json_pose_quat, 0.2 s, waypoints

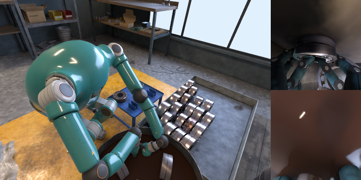R 442 -84 225, 1 1 -100, -44 90 1, 4, tips 0 -11 145, 12 11 147, -12 11 147. L 439 -84 212, -65 -27 -71, 40 -92 -2, 91, tips 0 53 145, 12 -56 147, -12 -54 147. Base. Camera 575 -547 1114, -24 76 -60, 94 34 5
{"right": {"position": [0.442, -0.084, 0.225], "rotation": [0.004, -0.225, 0.974, 0.005], "gripper": 0.004, "thumb": [0.000, -0.011, 0.145], "index": [0.012, 0.011, 0.147], "middle": [-0.012, 0.011, 0.147]}, "left": {"position": [0.439, -0.084, 0.212], "rotation": [0.071, 0.904, 0.193, -0.375], "gripper": 0.091, "thumb": [0.000, 0.053, 0.145], "index": [0.012, -0.056, 0.147], "middle": [-0.012, -0.054, 0.147]}, "base": [0.000, 0.000, 0.000]}

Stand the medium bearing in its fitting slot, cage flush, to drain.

{"right": {"position": [0.440, -0.085, 0.217], "rotation": [0.000, 0.009, 1.000, 0.003], "gripper": 0.039, "thumb": [0.000, -0.029, 0.150], "index": [0.012, 0.031, 0.151], "middle": [-0.012, 0.023, 0.151]}, "left": {"position": [0.441, -0.085, 0.216], "rotation": [0.073, 0.903, 0.192, -0.377], "gripper": 0.076, "thumb": [0.000, 0.005, 0.134], "index": [0.012, -0.013, 0.141], "middle": [-0.012, -0.013, 0.141]}}
